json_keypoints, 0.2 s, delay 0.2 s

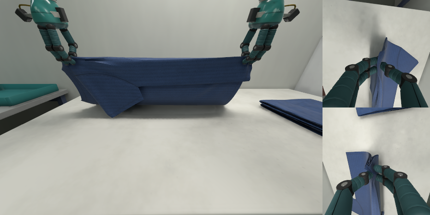R 610 -300 1025, 13 0 -99, -99 -1 -13, 0, tips 0 -13 144, 12 2 146, -12 3 146. L 604 313 1024, 14 0 -99, 99 0 14, 2, tips 0 16 145, 12 -3 147, -12 -3 146. Base. Head 0 25. Camera 198 0 1034, 91 0 -42, 0 -100 0
{"right": {"points": [593.8, -299.2, 1143.7, 619.5, -299.5, 1026.0, 599.7, -299.7, 1023.4], "thumb": [0.0, -13.1, 144.4], "index": [11.5, 1.9, 146.0], "middle": [-11.5, 2.8, 145.6]}, "left": {"points": [587.5, 314.0, 1142.4, 615.3, 313.5, 1025.2, 593.3, 313.5, 1022.0], "thumb": [0.0, 16.0, 145.4], "index": [11.5, -3.2, 147.0], "middle": [-11.5, -3.5, 146.2]}, "base": [0.0, 0.0, 0.000], "head": [0.001, 0.437]}

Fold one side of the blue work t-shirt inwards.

{"right": {"points": [609.1, -297.1, 1167.1, 637.6, -298.4, 1050.1, 617.8, -298.6, 1047.0], "thumb": [0.0, 14.1, 129.3], "index": [11.5, -19.3, 133.7], "middle": [-11.5, -17.6, 134.3]}, "left": {"points": [602.0, 313.6, 1166.4, 631.5, 313.1, 1049.7, 611.7, 313.1, 1046.4], "thumb": [0.0, -13.2, 129.6], "index": [11.5, 20.8, 133.1], "middle": [-11.5, 17.3, 134.3]}, "base": [0.1, 0.2, 0.000]}
